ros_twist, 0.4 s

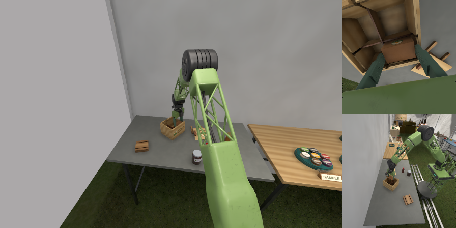R 915 183 110, 4 -4 -100, 76 -64 5, 77. Base. Camera 29 199 775, 84 5 -54, 5 -100 0

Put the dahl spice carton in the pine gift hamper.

twist: {linear: {x: 0.000, y: 0.000, z: -0.001}, angular: {x: 0.02, y: 0.00, z: 0.00}}
gripper: {position: 0.082}
cmd_vel: {linear: {x: 0.000, y: 0.000}, angular: {z: 0.000}}
